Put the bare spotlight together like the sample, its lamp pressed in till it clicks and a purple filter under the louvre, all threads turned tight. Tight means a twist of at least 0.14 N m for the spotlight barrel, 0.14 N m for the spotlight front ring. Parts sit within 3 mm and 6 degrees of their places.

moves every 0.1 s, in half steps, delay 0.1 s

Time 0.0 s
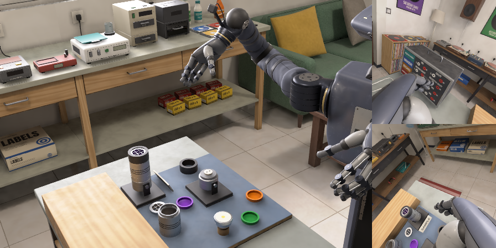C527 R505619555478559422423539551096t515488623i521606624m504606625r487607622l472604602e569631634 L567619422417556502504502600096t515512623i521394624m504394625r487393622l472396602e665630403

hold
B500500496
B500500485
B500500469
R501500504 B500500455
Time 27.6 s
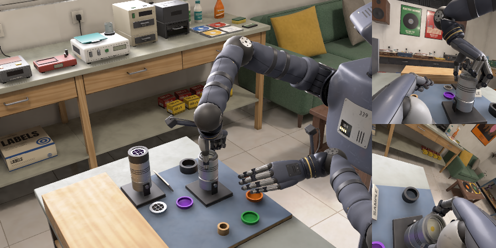C527 R510669513500600500521500598052t516513624i525580625m506580625r489543556l478542550e538599556 L543676497428557539566541563096t515512623i521394624m504394625r487393622l472396602e602661415

hold
Rt500527494m500487497
hold
Rt500514499i499493500m500493499
Rt500500501i500499500m499500500
R502500500t500498500i500501500m500501500
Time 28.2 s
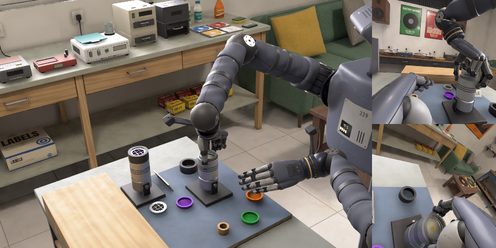C527 R510669513500600500524500597056t517510625i525581625m506581625r489543556l478542550e538599555 L543676498428557539566541563096t515512623i521394624m504394625r487393622l472396602e602661415

Rt500498500i500503500m500503500
R500500498500490500500t500497500i500504500m500504500
R500498500500472502500t499494500i500506500m500506500r500499502l500499501
R500496502500446502500t499496500i499504500m500504500r501497503l501498505e510474510
R502496502500420500500r500499505l501499504
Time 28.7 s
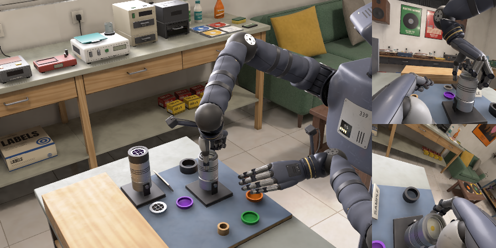C527 R510669513500600500501500600066t516506625i524587625m506587625r490542558l478540552e539596556 L543676497428557539566541563096t515512623i521394624m504394625r487393622l472396602e602661415

R502498500500404500500t499500500r500499503l501498504
R500498500500400500500t499501500r500500502l500499504e508470549
R500498502500402500500r500501504l500499504
R500500502500402500500r500501504l500501503e504480572
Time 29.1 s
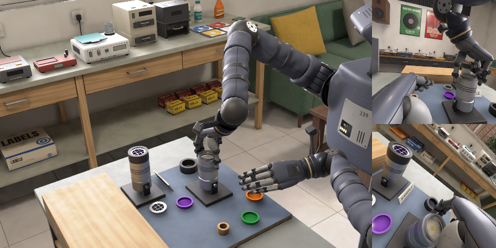C527 R510669513500600500432500574066t515506625i524587625m506587625r490541562l478539558e541590567 L543676497428557539566541563096t515512623i521394624m504394625r487393622l472396602e602661415

R500500500500400500500l501500502
R500500502500400500500r500500501
R500500502500402500500r500499501e500512597
R500500502500402498500e494538605
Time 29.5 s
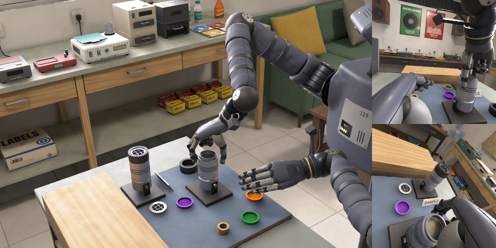C527 R510669513500600500400500506066t515506625i524587625m506587625r490541565l479539560e540590587 L543676497428557539566541563096t515512623i521394624m504394625r487393622l472396602e602661415

R500500500500402498500r500499501
R498500502498404498500
R498500502498410498500
R498500502498418500500
